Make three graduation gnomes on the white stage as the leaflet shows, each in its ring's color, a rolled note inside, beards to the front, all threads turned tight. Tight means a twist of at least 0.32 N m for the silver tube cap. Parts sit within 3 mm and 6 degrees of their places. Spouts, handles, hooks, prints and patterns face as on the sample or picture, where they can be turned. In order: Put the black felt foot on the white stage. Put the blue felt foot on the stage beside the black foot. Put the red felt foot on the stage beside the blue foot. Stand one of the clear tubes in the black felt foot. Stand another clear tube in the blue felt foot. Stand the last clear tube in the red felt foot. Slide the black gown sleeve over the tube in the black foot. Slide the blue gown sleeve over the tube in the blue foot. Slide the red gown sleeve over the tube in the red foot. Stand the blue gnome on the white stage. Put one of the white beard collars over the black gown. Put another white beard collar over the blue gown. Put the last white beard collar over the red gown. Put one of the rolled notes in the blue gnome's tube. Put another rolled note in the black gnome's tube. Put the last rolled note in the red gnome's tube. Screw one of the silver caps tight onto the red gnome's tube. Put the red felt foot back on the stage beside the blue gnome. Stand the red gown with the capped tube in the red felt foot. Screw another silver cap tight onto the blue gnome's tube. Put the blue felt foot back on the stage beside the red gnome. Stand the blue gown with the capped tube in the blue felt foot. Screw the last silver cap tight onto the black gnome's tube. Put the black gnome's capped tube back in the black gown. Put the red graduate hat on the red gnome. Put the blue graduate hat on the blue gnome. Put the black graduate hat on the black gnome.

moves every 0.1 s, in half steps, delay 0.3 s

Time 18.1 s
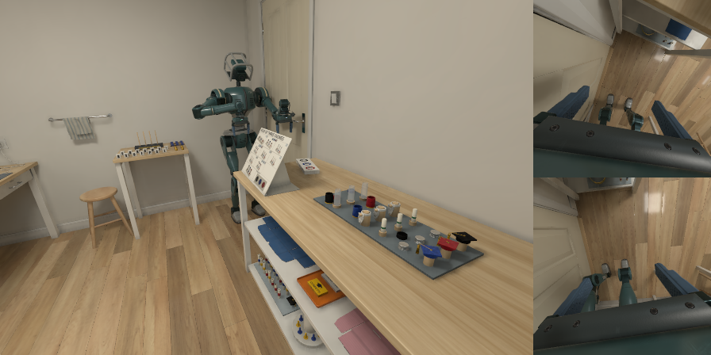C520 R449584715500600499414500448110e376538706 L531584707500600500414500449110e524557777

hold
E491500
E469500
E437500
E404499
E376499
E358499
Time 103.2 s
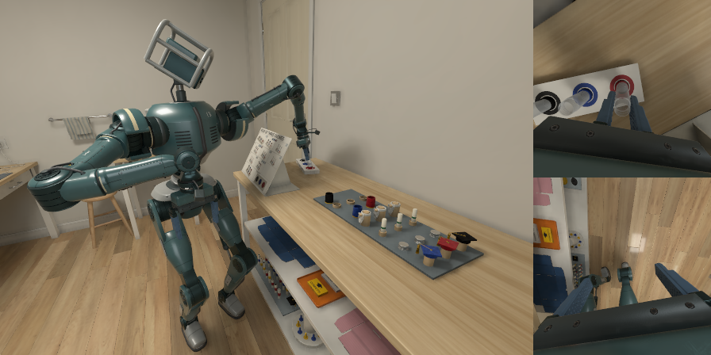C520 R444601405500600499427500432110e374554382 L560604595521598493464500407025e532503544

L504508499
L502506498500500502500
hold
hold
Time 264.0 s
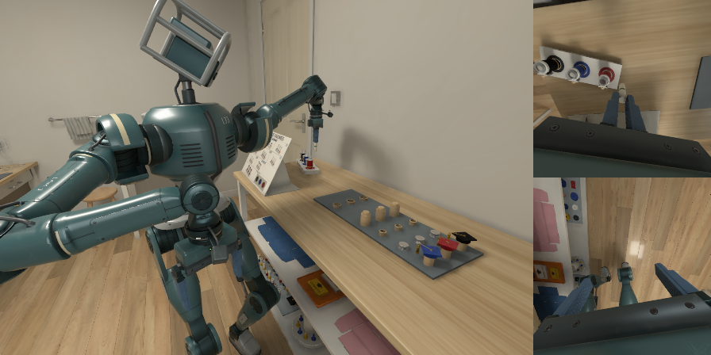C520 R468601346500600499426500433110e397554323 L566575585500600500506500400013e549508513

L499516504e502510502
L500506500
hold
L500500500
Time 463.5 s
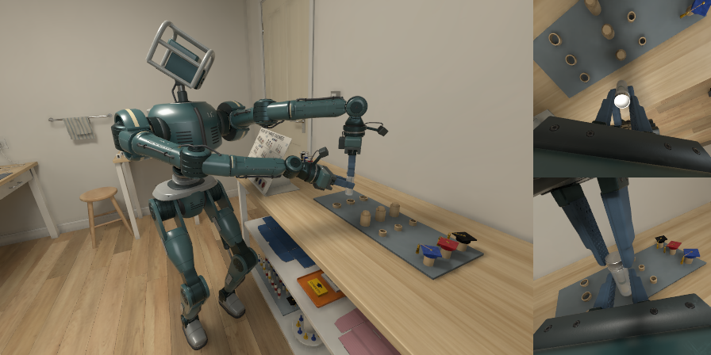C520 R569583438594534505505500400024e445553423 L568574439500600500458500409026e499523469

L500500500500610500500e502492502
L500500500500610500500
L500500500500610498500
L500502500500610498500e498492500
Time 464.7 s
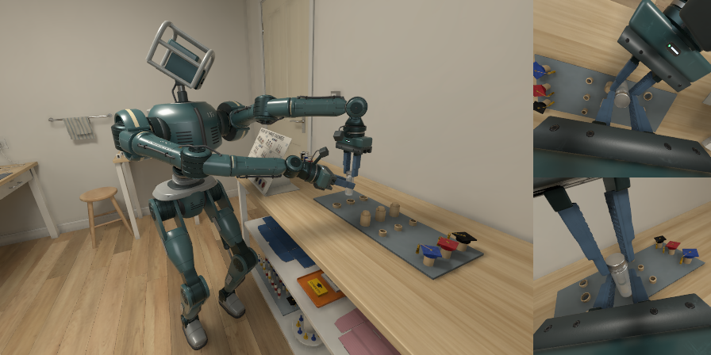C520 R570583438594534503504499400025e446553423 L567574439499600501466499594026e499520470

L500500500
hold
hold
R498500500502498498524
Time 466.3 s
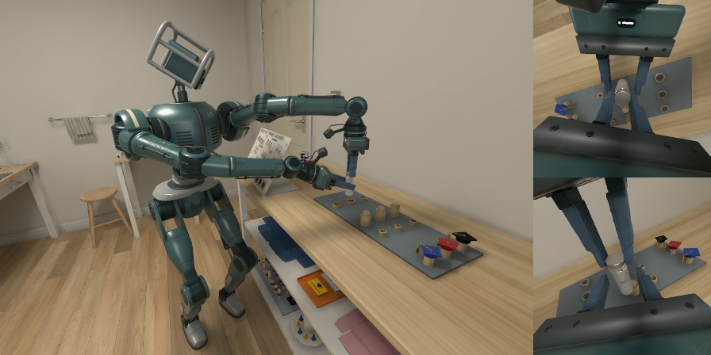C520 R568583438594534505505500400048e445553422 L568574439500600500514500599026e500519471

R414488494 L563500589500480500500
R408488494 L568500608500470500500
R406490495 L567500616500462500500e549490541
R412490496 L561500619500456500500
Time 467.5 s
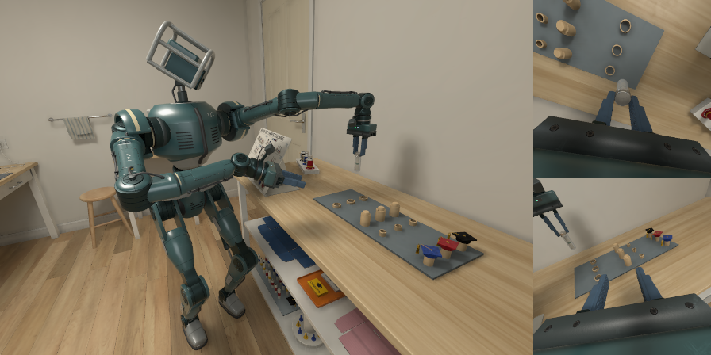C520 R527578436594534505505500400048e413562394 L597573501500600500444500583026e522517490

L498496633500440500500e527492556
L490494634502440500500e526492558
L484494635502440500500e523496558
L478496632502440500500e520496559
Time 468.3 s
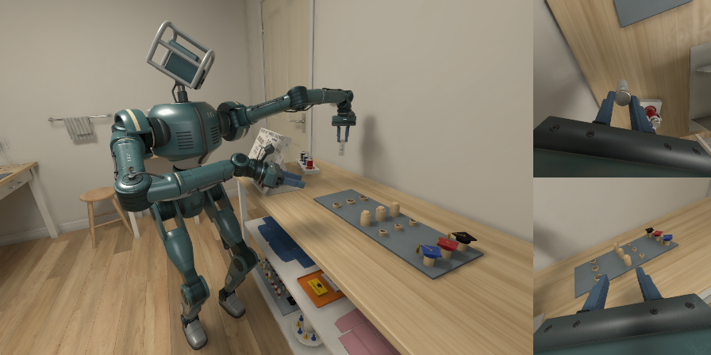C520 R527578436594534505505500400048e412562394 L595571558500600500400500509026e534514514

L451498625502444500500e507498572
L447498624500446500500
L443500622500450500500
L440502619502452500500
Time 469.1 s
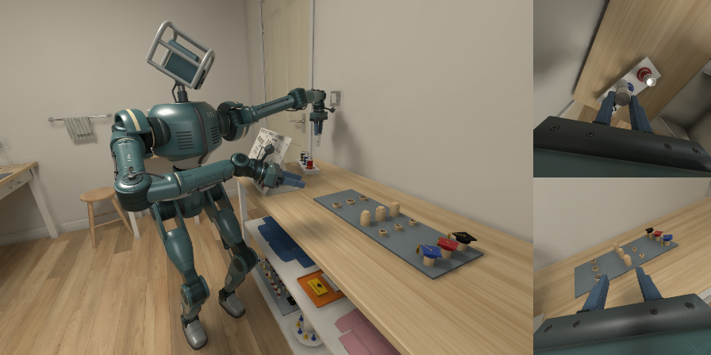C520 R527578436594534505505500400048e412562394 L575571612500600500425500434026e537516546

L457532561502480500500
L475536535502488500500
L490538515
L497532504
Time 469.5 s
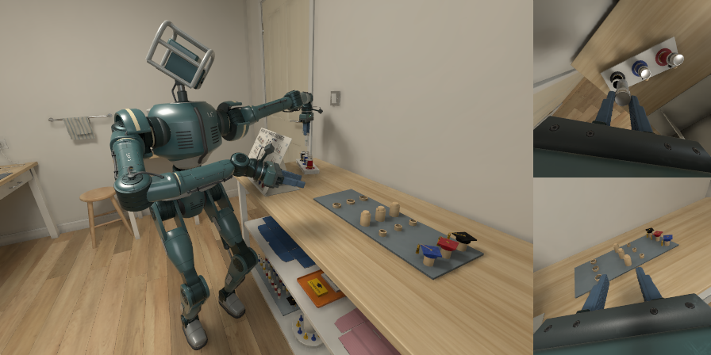C520 R527578436594534505505500400048e412562394 L562575633500600500444500417026e534518562

hold
hold
hold
hold
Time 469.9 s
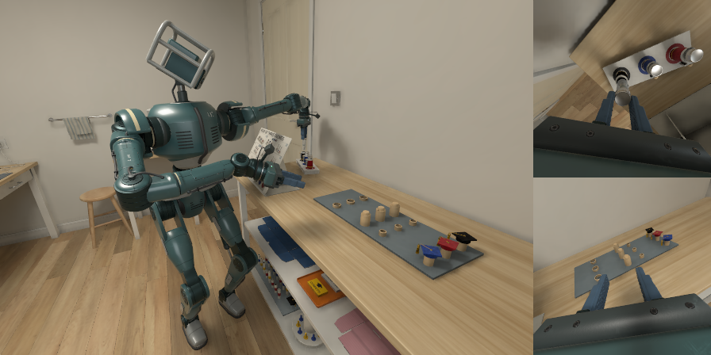C520 R527578436594534505505500400048e412562394 L559582636500600500447500415026e533522566

hold
L502508500
L502514502
L499514504
L498510502
L500508500
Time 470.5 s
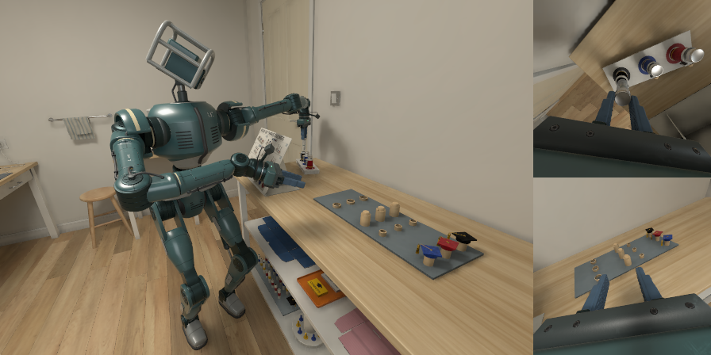C520 R527578436594534505505500400048e412562394 L560582636500600501447500415026e533522566

L500508500
L500506500
hold
hold
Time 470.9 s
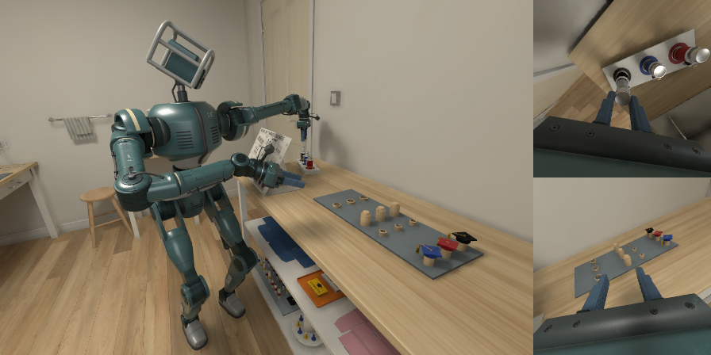C520 R527578436594534505505500400048e412562394 L560585636500600501447500415026e533523567

hold
L500502500
L498502500
L498504502
L498504500
L500508500
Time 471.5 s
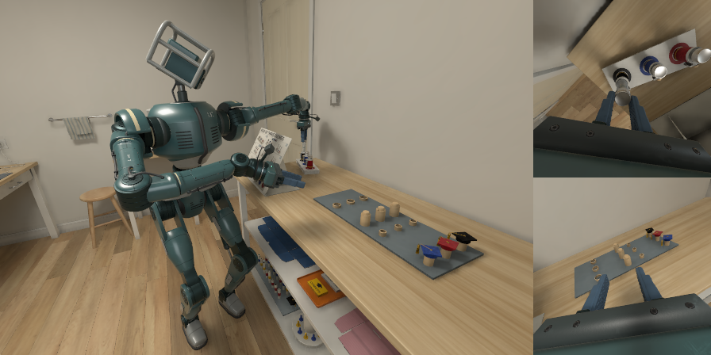C520 R527578436594534505505500400048e412562394 L560586636500600501447500415026e533523567

L500508500
L500506500
hold
L500500500
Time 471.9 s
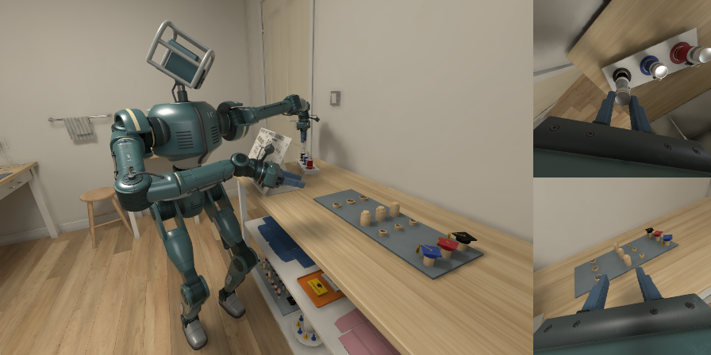C520 R527578436594534505505500400048e412562394 L559587636500600501447500415026e533523567

hold
hold
L500506500499500496500
L498514500499500494500
L496520499501500492500
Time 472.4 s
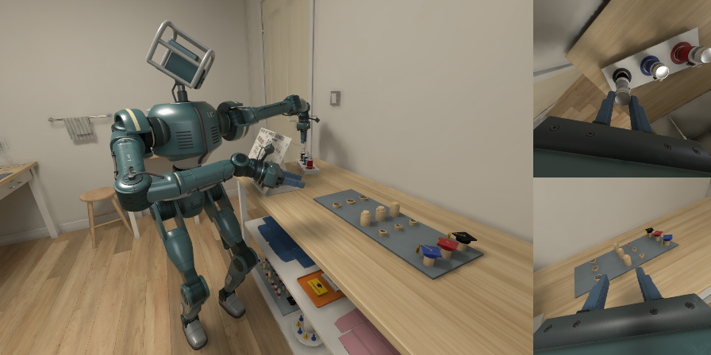C520 R527578436594534505505500400048e412562394 L559587636500600501447500415026e533524567

L496524499501500492500
L496526499501500490500
L496528499501500490500
L498522498501500492500
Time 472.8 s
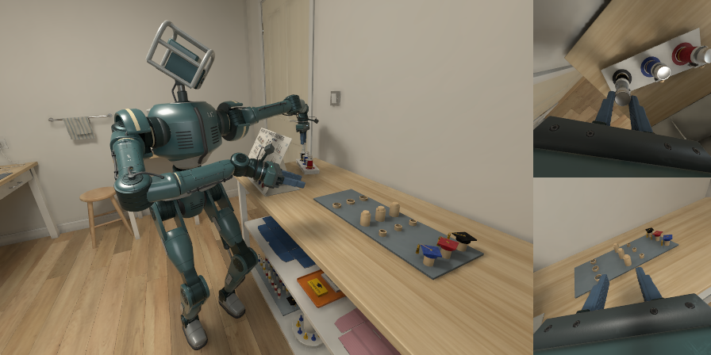C520 R527578436594534505505500400048e412562394 L559590636504600500447502415026e533524566

L498516500501500496500
L498512500
L498508500500500498500
L496504499
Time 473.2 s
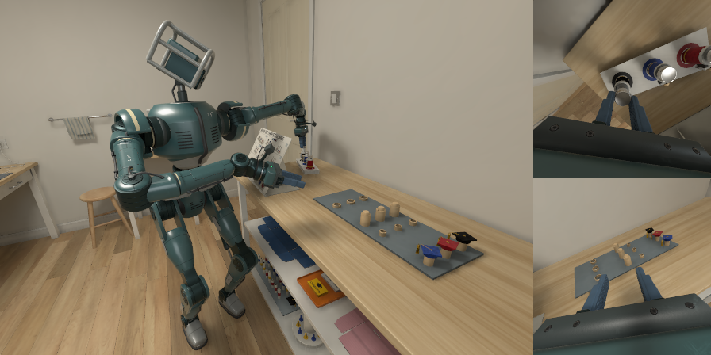C520 R527578436594534505505500400048e412562394 L558595636510599501447506415026e534523566

L496502499500500500500
L500502500499500506500
L506504503499500510500
L510504501498500514500
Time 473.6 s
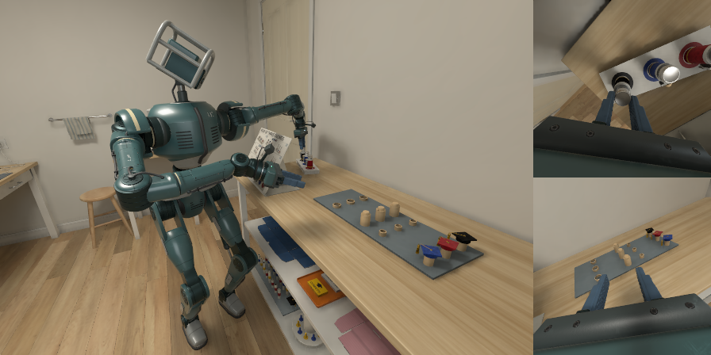C520 R527578436594534505505500400048e412562394 L558597636512599501447507416026e534523566

L512502500498500516500
L508500501
L502500500499500504500
L500500500
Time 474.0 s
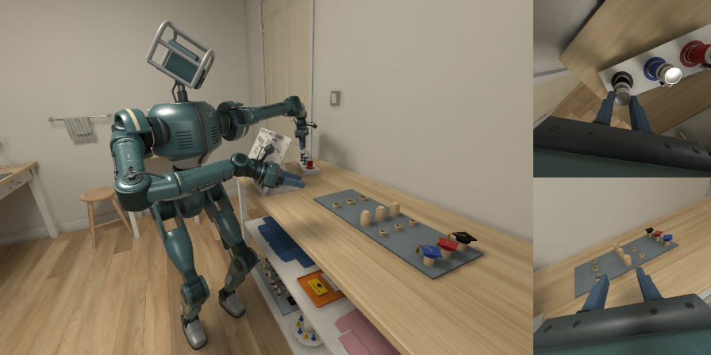C520 R527578436594534505505500400048e412562394 L559598636505600500447503415026e533526567

hold
hold
L500506500
L500510500
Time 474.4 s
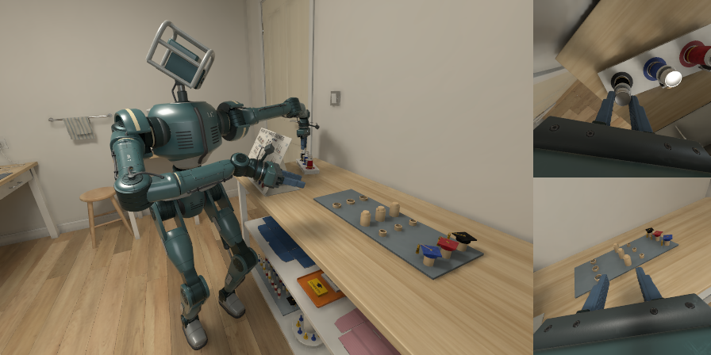C520 R527578436594534505505500400048e412562394 L560598636500600500447500416026e533527568

L500510500
L500508500
hold
L500502500500500500521
hold
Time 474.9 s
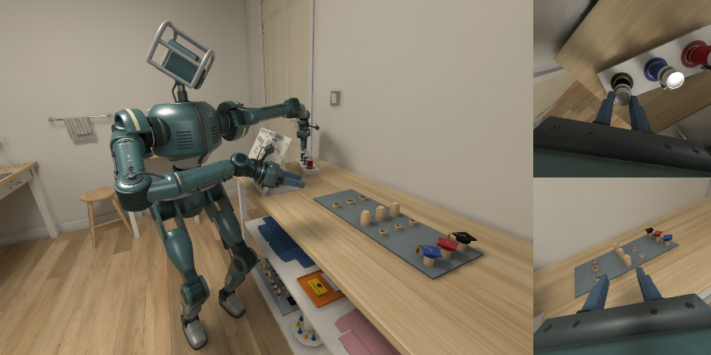C520 R527578436594534505505500400048e412562394 L560600636500600500446500416026e533528569

L500500500
hold
L500496500
L500488500
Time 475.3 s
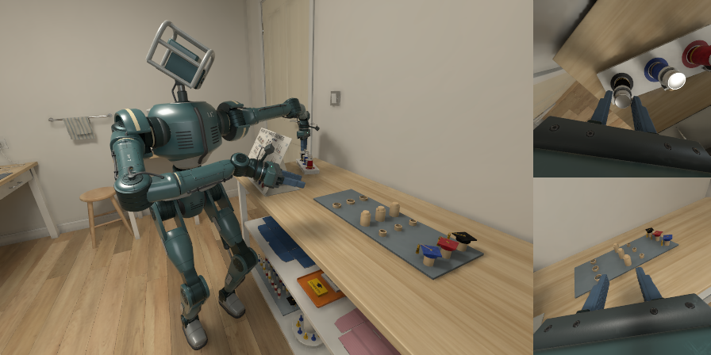C520 R527578436594534505505500400048e412562394 L560600636500600500446500416039e533528569

L500476500
L500470500
L500470500e499484496
L500482500
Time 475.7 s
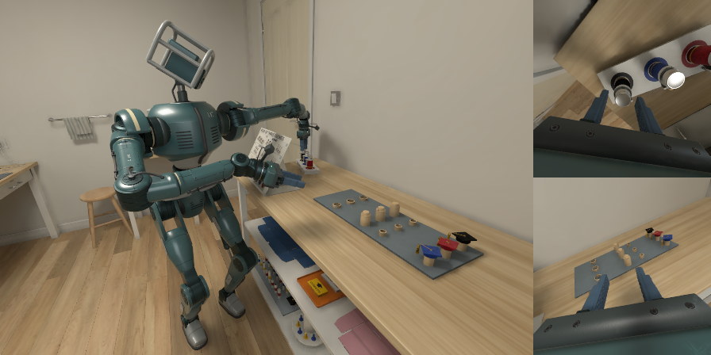C520 R527578436594534505505500400048e412562394 L560599636500600500447500416047e533527569

L500494500
hold
hold
hold
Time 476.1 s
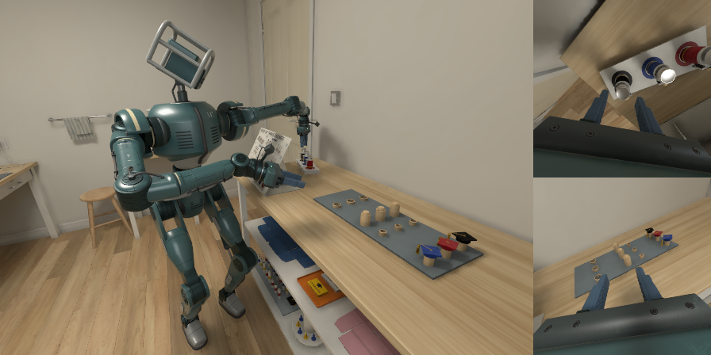C520 R527578436594534505505500400048e412562394 L560594636500600500446500416047e533525568

B502499500
B508497500
B518494500
R500502498 B528490499
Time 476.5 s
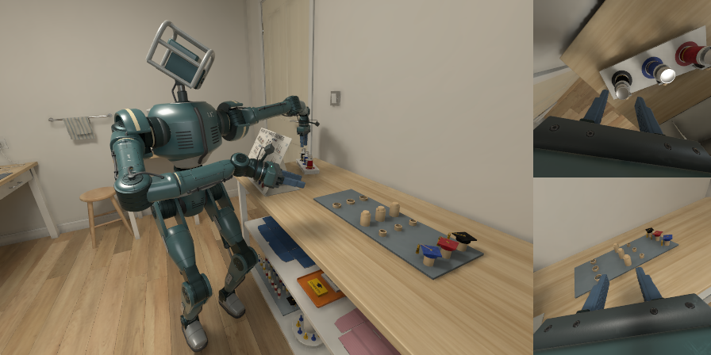C520 R527578436594534505505500400048e412562394 L560594636500600500446500416047e533525568

B538486499
B546482499
B553480499
B558478499
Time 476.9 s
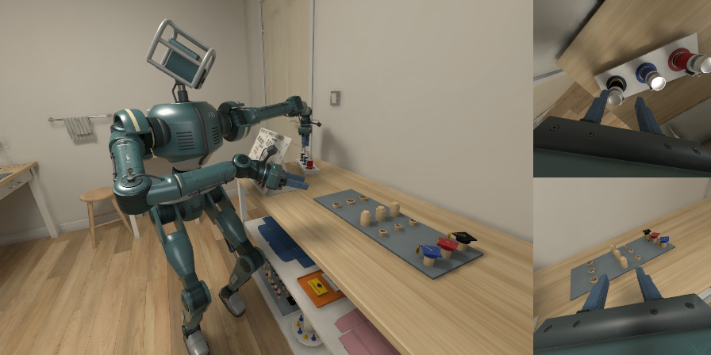C520 R530578429594534505505500400048e415562387 L562594630500600500446500416047e536525561

B562477499
B563476499
B563476499
B561477499
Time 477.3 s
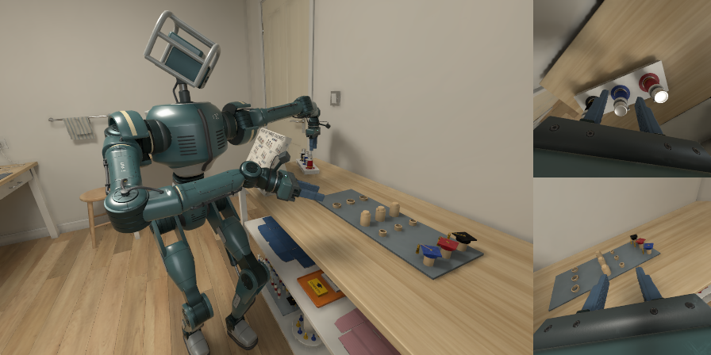C520 R538578407594534504504500400048e423562366 L572594608500600500446500416047e545525539

B557479499
B552481499
B545483499
B536486499
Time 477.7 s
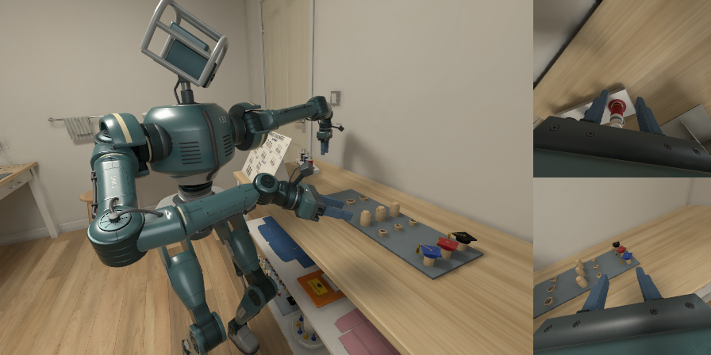C520 R549578380594534504504500400048e434562339 L583594580500600500446500416047e555525512

B527490499
B517494500
B507498500
hold
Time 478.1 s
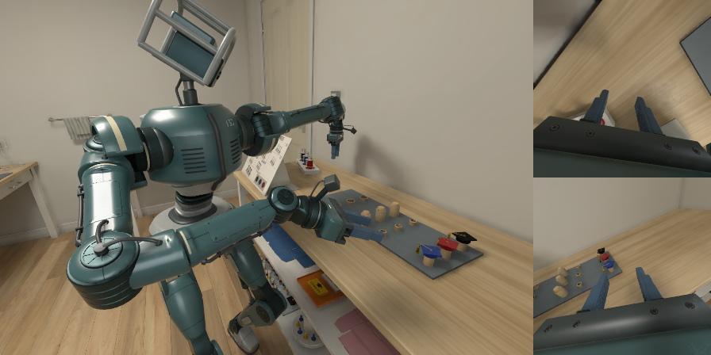C520 R556578360594534504504501400048e441562319 L591594560500600500446500416047e564525492

hold
hold
hold
hold
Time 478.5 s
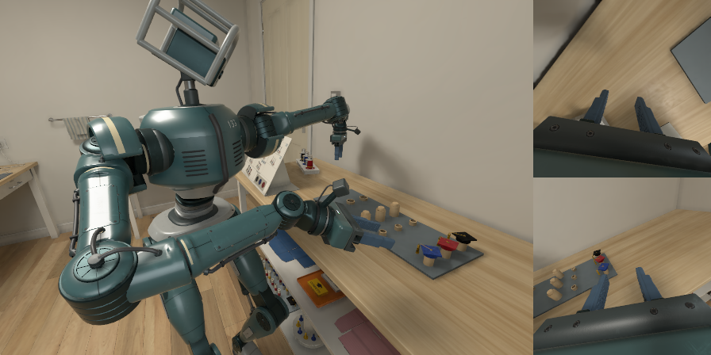C520 R558578356594534504504500400048e443562315 L593594556500600500446500416047e565525488

hold
L501480492500500500507
L505464478500498500500
L511462443500494500500
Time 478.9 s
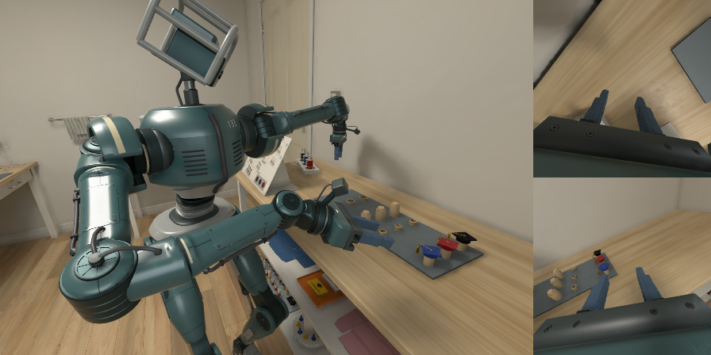C520 R558578356594534504504500400048e443562315 L593594556500600500446500416047e565525488

L517472411500486500500
L522486388500480500500
L523500380500478500500
L523506378500474502500e505484394
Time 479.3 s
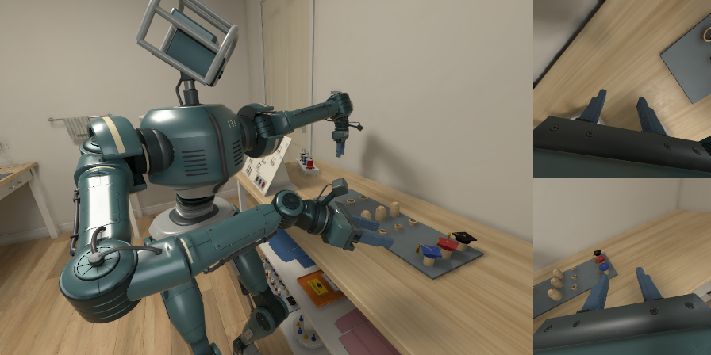C520 R558578356594534504504500400048e443562315 L594587548500600500448500414054e567522481

L523508378500472502500
L523508378500470500500
L523508378498470500500
L525508376498468500500
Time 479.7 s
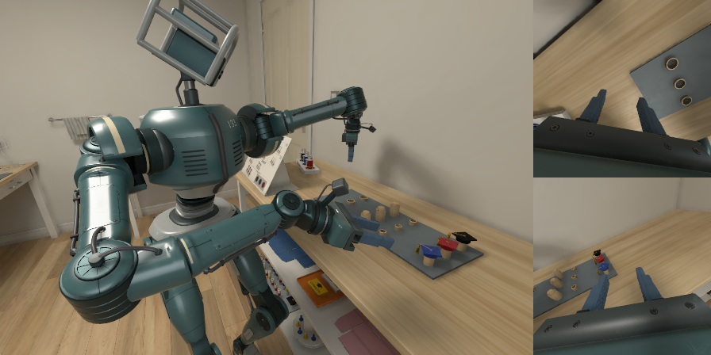C520 R558578356594534504504500400048e443562315 L599587522500600500465501406054e570517458

L525510378500468502500
L523510378500466502500e468504415
L523508378498466500500
L523508378498466500500
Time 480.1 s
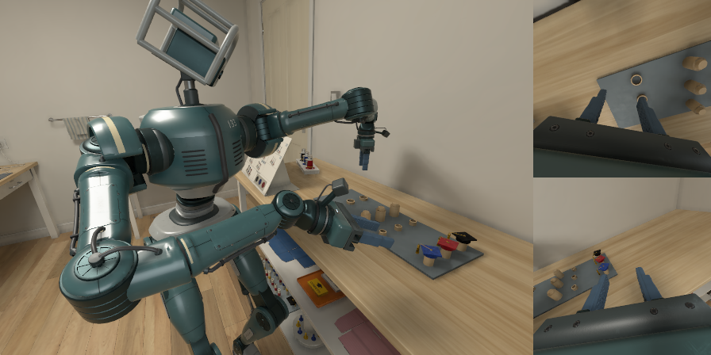C520 R558578356594534504504500400048e443562315 L604589496501600500487500401054e567518435

L525510378500464500500
L525510376500464500500
L523508378498466500500
L523508378498466500500e465512455
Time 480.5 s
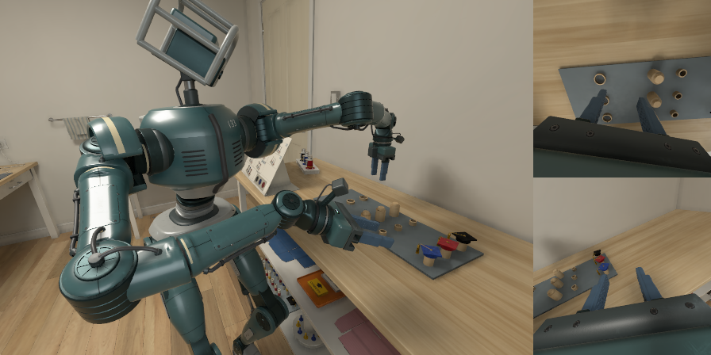C520 R558578356594534504504500400048e443562315 L609591469500600500512500401054e560520418

L523508378500466500500e468512462
L525508378500468500500e474516469
L525510378498470500500e477518475
L525510380498470500500e482520482
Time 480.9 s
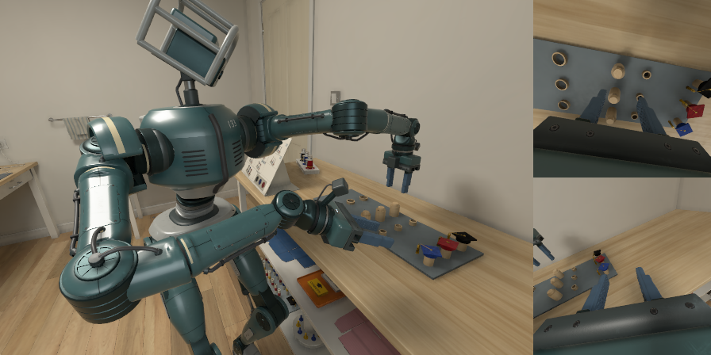C520 R558578356594534504504500400048e443562315 L613593443500600500537500407054e552524406

L523510378500472500500e491520489
L523514380500474500500
L522522384498478500500
L520534404498484498500
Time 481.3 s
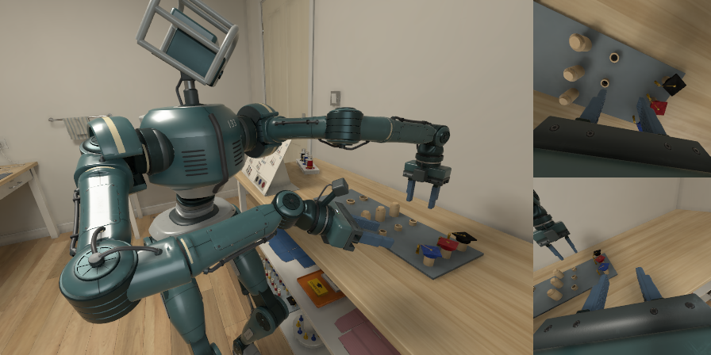C520 R558578356594534504504500400048e443562315 L618595417500600500556501417054e547528400

L515544425
L511544459498496500500
L506536487
L504522500
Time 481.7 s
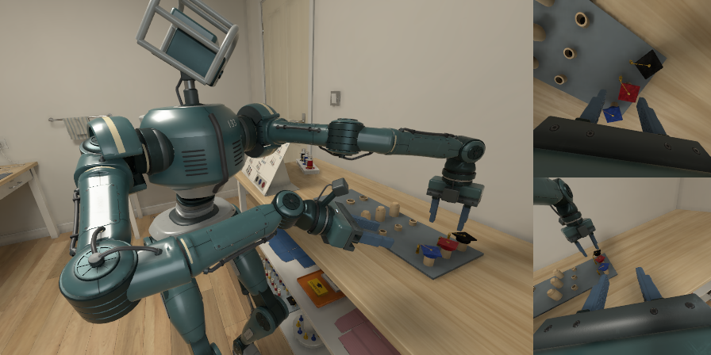C520 R558578356594534504504500400048e443562315 L622601394500600501567500425054e548534401

hold
L500500500
hold
hold
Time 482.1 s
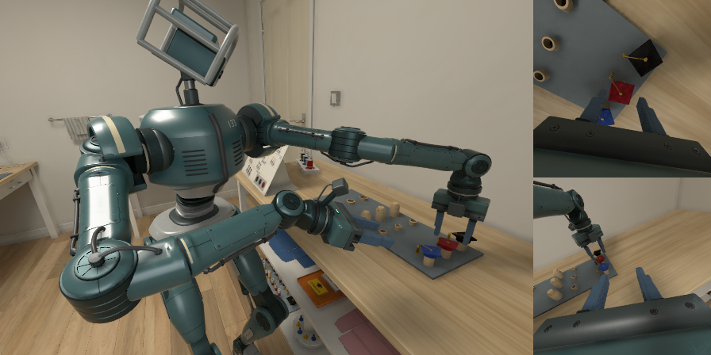C520 R558578356594534504504500400048e443562315 L623607390500600500568500426054e551540403

hold
hold
hold
L500500502
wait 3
L498514504
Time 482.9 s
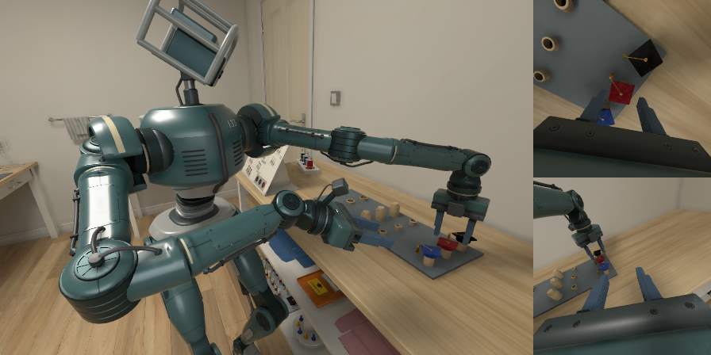C520 R558578356594534504504500400048e443562315 L623607391500600500568500426054e551540403

L497528506
L500534504
L502528502
L500518500
hold
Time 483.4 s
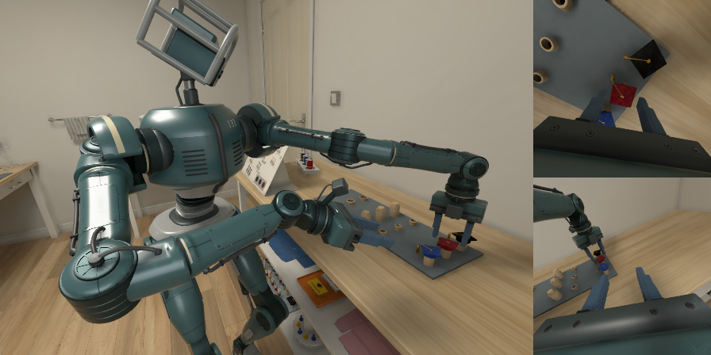C520 R558578356594534504504500400048e443562315 L623610391500600500567500426054e550541403

hold
L500500502500500498486
hold
L500500498
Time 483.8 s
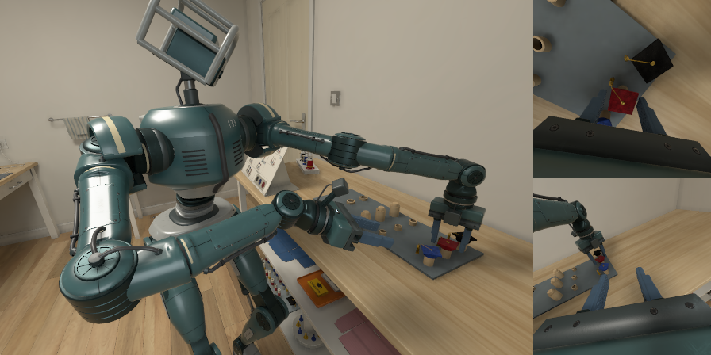C520 R558578356594534504504500400048e443562315 L623614391500600500567500426054e551544404

hold
hold
hold
hold
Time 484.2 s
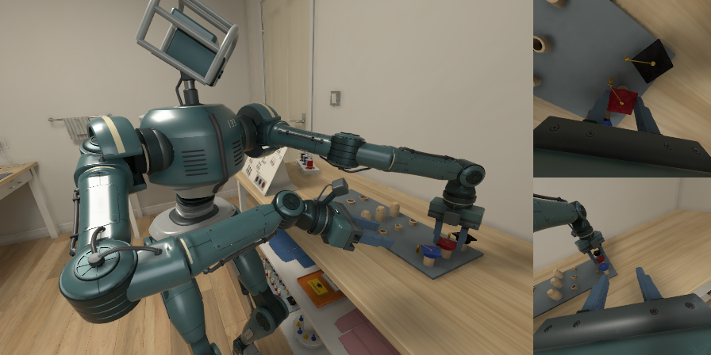C520 R558578356594534504504500400048e443562315 L623614391501600500567499426042e550544403

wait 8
L500486500
L500470500e500474496
L500462500e502470496
L500464500e499478496
L500478500
